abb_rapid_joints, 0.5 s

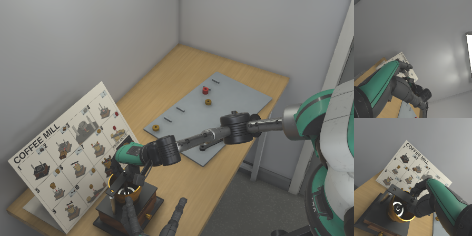R joints 59 27 -45 100 9 -101 63, 607 -171 203, 17 -10 -98, 86 -47 20, 19, tips 15 29 124, 23 64 125, 6 64 125, -10 43 56, -22 42 51. L joints 27 23 -5 121 79 -51 71, 499 56 396, -4 -98 17, -99 6 12, 96, tips 15 12 123, 21 -106 124, 4 -106 125, -13 -107 122, -28 -104 102. Torso joints 249. Base. Camera 448 534 1096, 1 -73 -69, -100 -1 0
T_ROB_R: MoveAbsJ [58.7,26.7,-44.5,100.0,8.5,-100.9,62.8], vmax, fine, tool0;
T_ROB_R: g_MoveTo 19.4;
T_ROB_R: Set_thumb [15.2,29.5,124.2];
T_ROB_R: Set_index [23.5,63.7,125.1];
T_ROB_R: Set_middle [6.0,64.0,124.7];
T_ROB_R: Set_ring [-9.9,43.1,56.1];
T_ROB_R: Set_little [-21.8,41.7,50.7];
T_ROB_L: MoveAbsJ [27.2,22.7,-5.1,120.7,79.1,-50.6,71.3], vmax, fine, tool0;
T_ROB_L: g_MoveTo 96.0;
T_ROB_L: Set_thumb [15.1,12.0,123.1];
T_ROB_L: Set_index [21.1,-105.6,124.2];
T_ROB_L: Set_middle [4.0,-106.2,125.3];
T_ROB_L: Set_ring [-12.6,-106.9,121.5];
T_ROB_L: Set_little [-28.1,-104.4,102.2];
Set_torso [248.9];
Set_base [0.0,0.0,0.0];

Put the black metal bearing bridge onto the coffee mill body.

T_ROB_R: MoveAbsJ [58.5,26.6,-44.3,99.4,8.9,-100.6,62.6], vmax, fine, tool0;
T_ROB_R: g_MoveTo 4.7;
T_ROB_R: Set_thumb [16.2,42.6,120.4];
T_ROB_R: Set_index [22.6,56.8,123.2];
T_ROB_R: Set_middle [5.7,57.8,122.4];
T_ROB_R: Set_ring [-10.2,42.6,55.7];
T_ROB_R: Set_little [-21.4,41.7,50.6];
Set_base [-0.1,0.0,0.0];
